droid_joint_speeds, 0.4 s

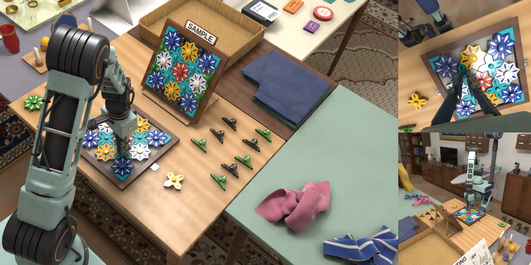R joints -21 35 7 118 -9 28 40, 411 196 45, 1 0 -100, 9 100 0, 13. Torso joints 347. Base. Camera -65 -393 1142, 50 33 -80, 65 -76 9

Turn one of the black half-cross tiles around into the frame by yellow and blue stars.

[0.00, -0.02, 0.00, 0.00, 0.00, 0.01, 0.00, 0.80, 0.000, 0.000, 0.000, 0.000]
